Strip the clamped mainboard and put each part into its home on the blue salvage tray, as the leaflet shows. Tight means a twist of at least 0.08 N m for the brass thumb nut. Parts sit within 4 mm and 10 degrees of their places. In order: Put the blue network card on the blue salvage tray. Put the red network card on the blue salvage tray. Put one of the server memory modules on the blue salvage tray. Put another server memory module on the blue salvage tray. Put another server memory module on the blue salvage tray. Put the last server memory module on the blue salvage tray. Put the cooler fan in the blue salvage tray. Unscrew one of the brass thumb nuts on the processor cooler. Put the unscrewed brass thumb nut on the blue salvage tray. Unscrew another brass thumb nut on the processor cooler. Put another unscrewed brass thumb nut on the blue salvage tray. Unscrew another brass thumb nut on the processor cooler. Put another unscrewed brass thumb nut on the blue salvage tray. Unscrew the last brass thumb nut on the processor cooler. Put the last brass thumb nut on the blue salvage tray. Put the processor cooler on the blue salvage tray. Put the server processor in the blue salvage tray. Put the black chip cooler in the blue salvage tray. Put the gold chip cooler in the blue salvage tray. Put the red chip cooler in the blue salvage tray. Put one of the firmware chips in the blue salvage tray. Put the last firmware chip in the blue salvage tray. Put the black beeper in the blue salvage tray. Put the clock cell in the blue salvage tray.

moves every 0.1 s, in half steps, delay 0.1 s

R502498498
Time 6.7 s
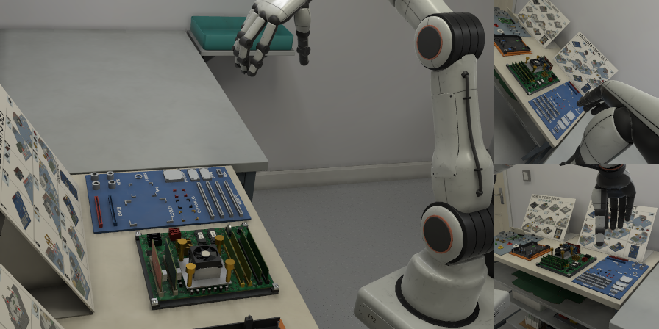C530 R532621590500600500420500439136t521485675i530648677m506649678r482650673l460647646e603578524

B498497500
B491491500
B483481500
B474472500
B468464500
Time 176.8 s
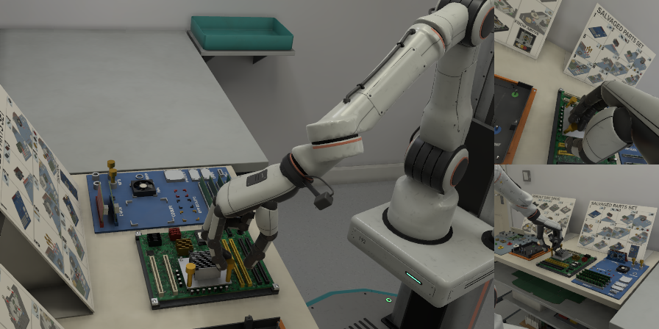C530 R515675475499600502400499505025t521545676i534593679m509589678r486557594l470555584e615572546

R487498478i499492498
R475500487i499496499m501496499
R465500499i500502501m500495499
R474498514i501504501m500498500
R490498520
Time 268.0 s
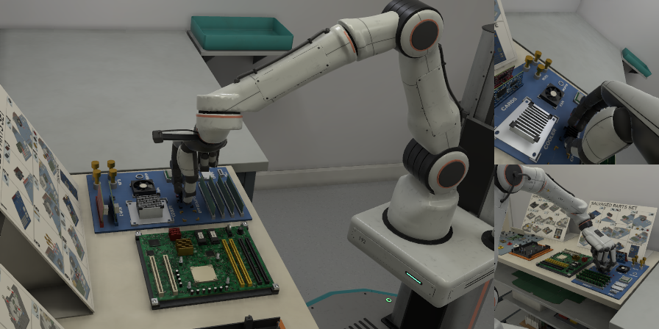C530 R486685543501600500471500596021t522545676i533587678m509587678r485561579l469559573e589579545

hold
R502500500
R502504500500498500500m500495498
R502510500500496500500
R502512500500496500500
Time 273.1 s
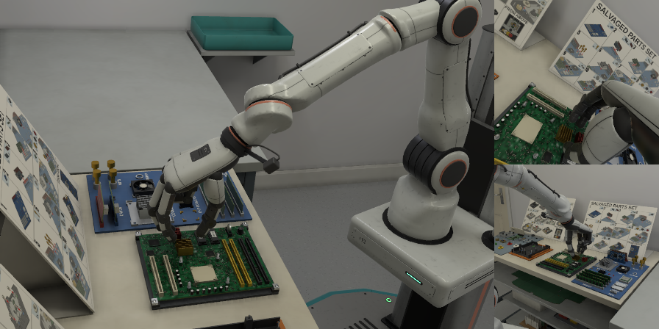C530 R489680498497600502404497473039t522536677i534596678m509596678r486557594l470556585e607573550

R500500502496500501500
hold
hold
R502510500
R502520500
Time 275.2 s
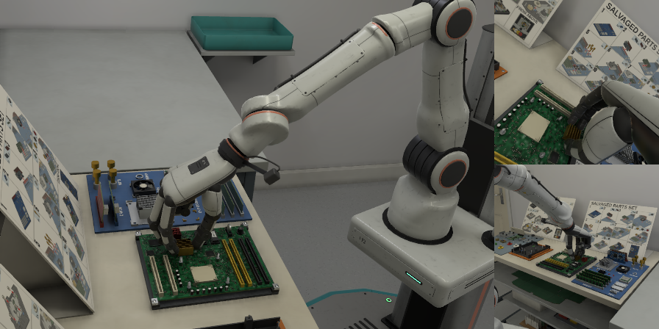C530 R489685497496600500405496470025t522543677i534590678m509590678r486557593l470556584e605573549

Rr500500496l501501496
Rt504535487i497481494m499481492r500500496l501501496
Rt504534487r500500496
Rr500501496l500501497
Ri498482494r500501496l500501497
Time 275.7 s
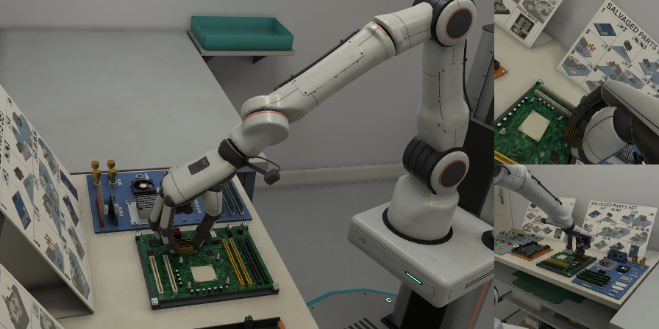C530 R489685497496600500405496470023t521544676i533589678m509589678r486557586l470557578e605573549

hold
Rt504535487m499482493r499501496l500501497
hold
R500490502
R500482502r500502498l500501499
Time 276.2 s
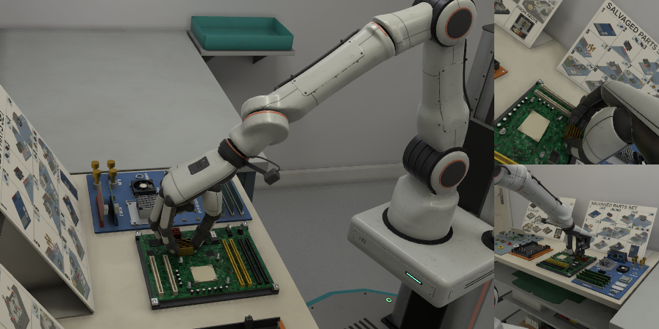C530 R489685497496600500405497470023t521544676i533589678m509589678r486558581l469559573e605573549

R500470500
R500462500
R504478501r499502499
R502496502
hold
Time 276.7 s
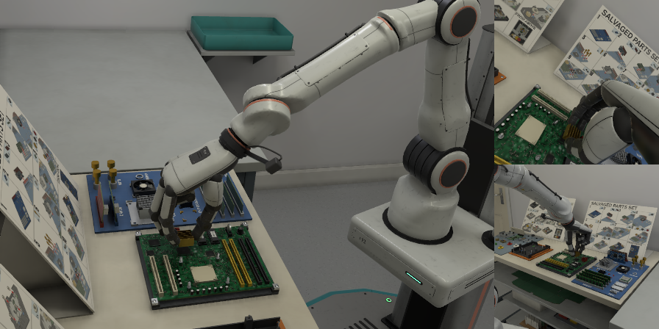C530 R489679497496600500405496470023t521544676i533589678m509589678r486561579l469560573e607573550

hold
R502484528t503529490i498485495m499485493l500500499
R502470557t503524492i498488496m499487494
R502474589498500502500t502520494i499490497m499489495
R503494610498500502500t502518494i499491497m499491496
R502508616498500502500t501516496i499492498m499492497
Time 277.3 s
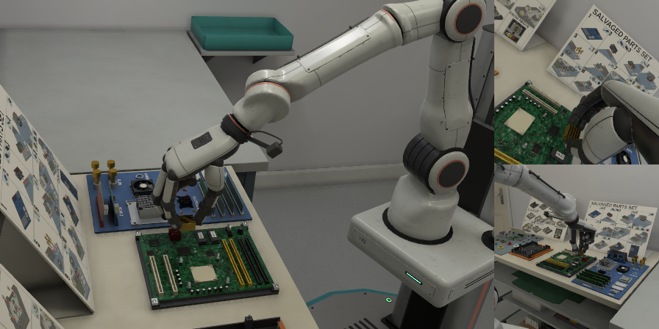C530 R489676508495600500405496470024t522544676i533589678m509588678r485561579l468560572e612571553

R502516606500500502500t501515496
R502538575500500502500t501515496i499493498m500493497
R502552538t501514496m500494498
R501540516i499494498
Rt501513497
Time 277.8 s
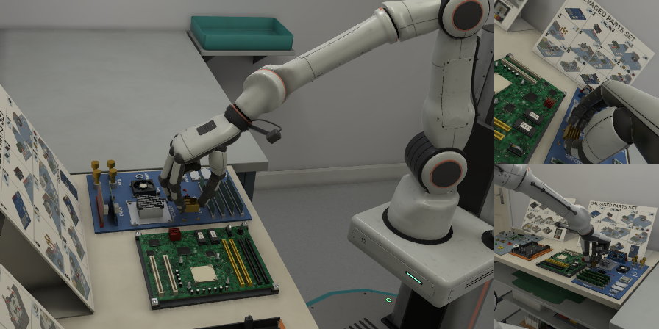C530 R490683530494600498405493470025t522543676i533589678m509589678r485561579l468560572e613571557

R502500502
hold
R502500500
R500506498
R500512498502498500500
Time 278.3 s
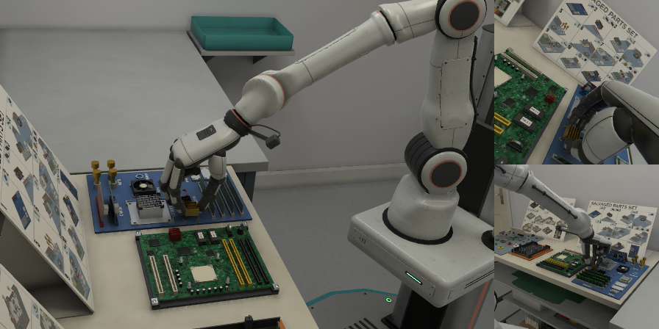C530 R490685531494600498405493470025t522543677i533589678m509589678r485561579l468560572e613571557

R500512498
R500508500
hold
hold
hold
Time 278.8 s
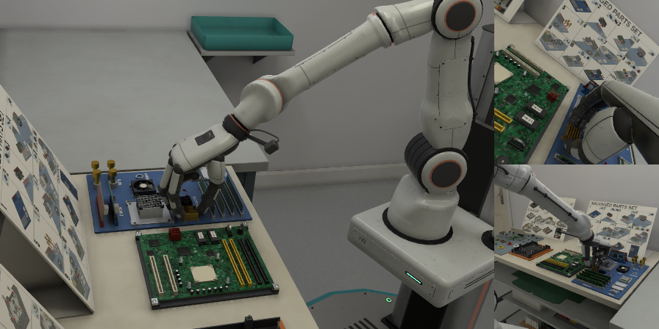C530 R490687531494600499405494469025t522543677i533589678m509589678r485561579l468560572e611571557

hold
hold
hold
R502500498
hold
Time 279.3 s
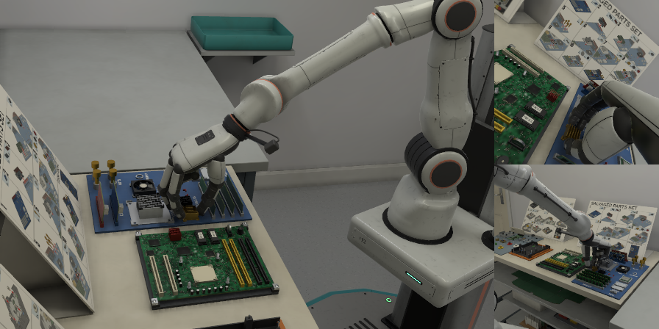C530 R490687531494600499405494469025t522543677i533589678m509589678r485561579l468560572e611571557

hold
hold
hold
hold
Rt500508498i500497499m500496499
Rt500501500i500499500m500499500
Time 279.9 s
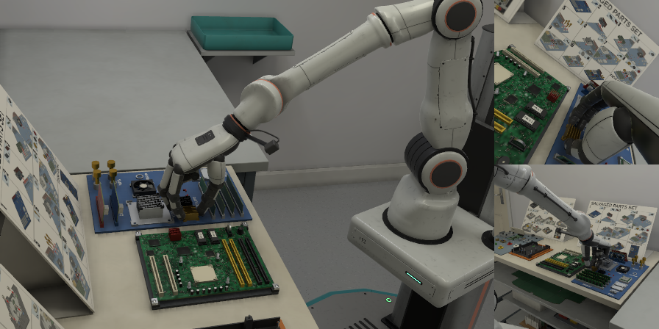C530 R490688530494600499405494469025t521543677i533589678m509589678r485561579l468560572e611571556

Rt500499500i500501500m500501500
Rt500498500i500501500m500501500
Rt500498500i500502500m500502500
Rt500497500i500503500m500503500
Rt500496500m500503499
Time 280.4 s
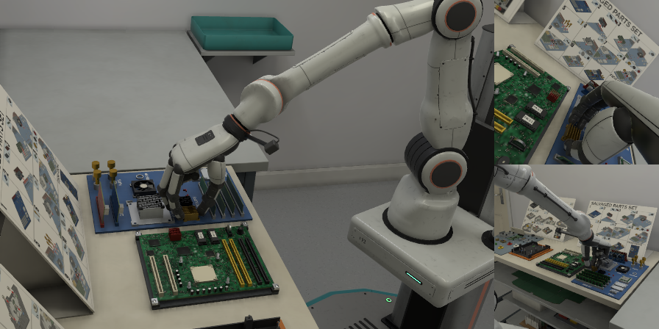C530 R490688530494600499405494469029t521541677i534591678m509591678r485561579l468560572e611571556

Ri500501500m500504500
Rt500496500m500504500
hold
Rm500504501
Rt500497501
Rt500498501r501500500l499500500
hold
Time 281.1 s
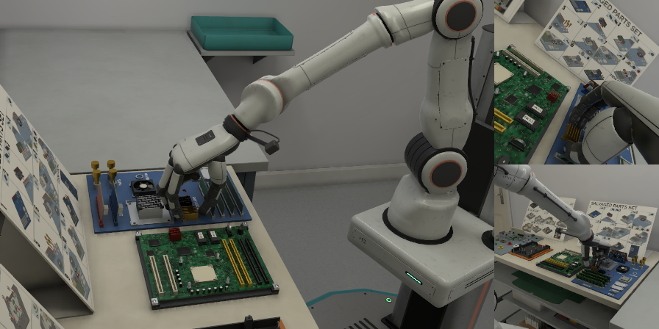C530 R490688530494600499405494469034t521538676i533593678m509593678r485561579l468560572e611571556

hold
Rr499500500l501500500
R500492500
R500474502
R500456500t500501500
R500450500r500499502l502498503
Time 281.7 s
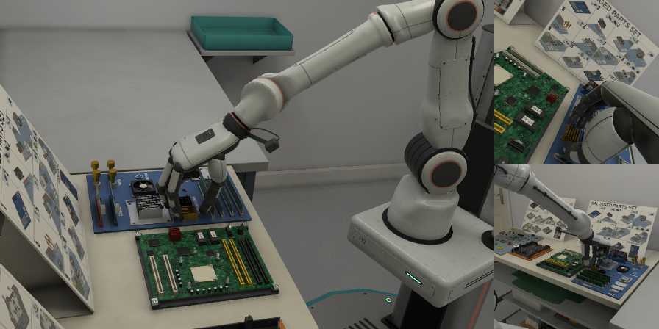C530 R490685530494600499405494469037t521536677i533593678m509595678r485561579l468560572e612571557

R500458500t500502500i500501500m500499500r500497509l502496505
R500476502r500498506l501498505
Rr501496506l501498508
Rr500497505
Rr500498505l501499505
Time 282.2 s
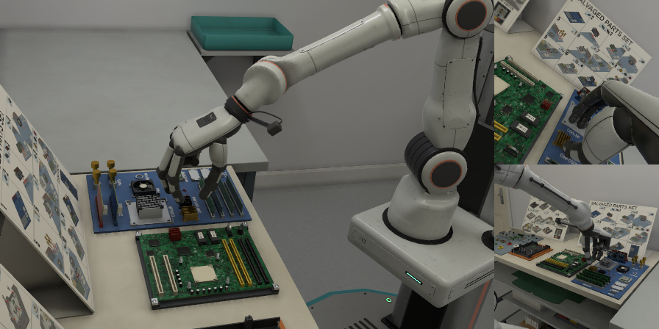C530 R490677531494600499405494469035t521538677i533594678m509595678r486558586l469556578e616571557

R502500498498504500500t500503500i500499500m500499500r500501505l501500503
R500498492500512500500r500502502l501500501
R498498488500520500500t500501500m500498500r500501502l500500501
R497496486500524500500l500500501
R497498486500524498500
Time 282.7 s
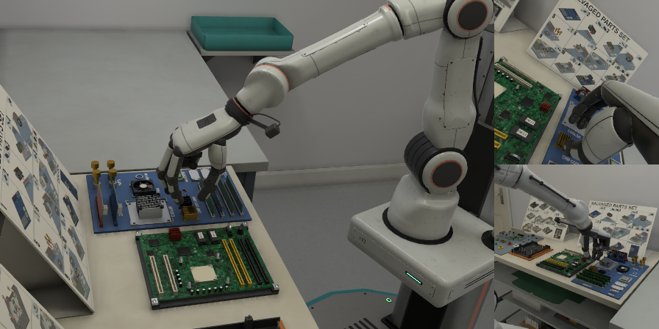C530 R489677529494600499403494477031t522541677i533593678m509594678r486557593l470555584e616571557

R497496486502526498500r500500501
R497498484502530500500
R496498482500532500500
R496500482500532498500
R496498480502538498500
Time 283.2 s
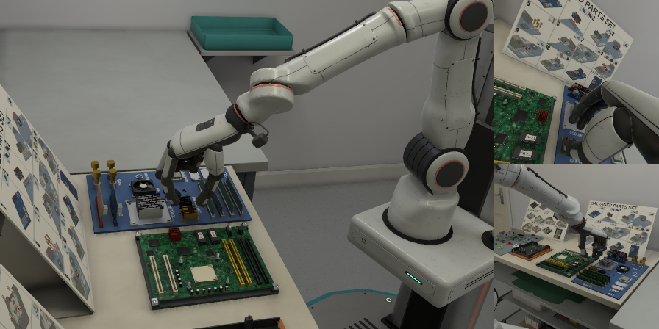C530 R488677526495600501400495504032t521540677i533593678m509593678r486557594l470555585e615571555

R493498475502552498500
R491498469500560498500
R491500465500564498500
R491500467500564498500
R493502467499564496500
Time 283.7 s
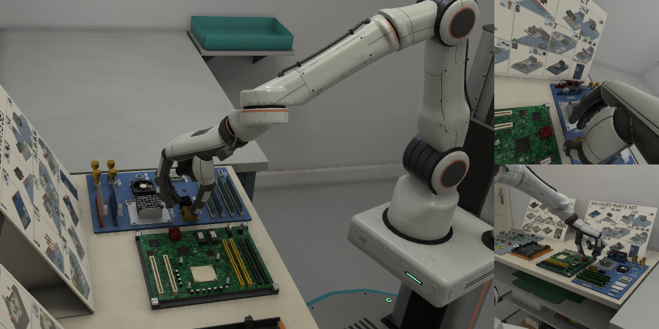C530 R486676519497600502414496550032t521540677i533593678m509593678r486557594l470555585e605573547

R493502467499564496500
R493502467499562496500
R494510471497558496500
R497524474497550496500
R499526484497534496500
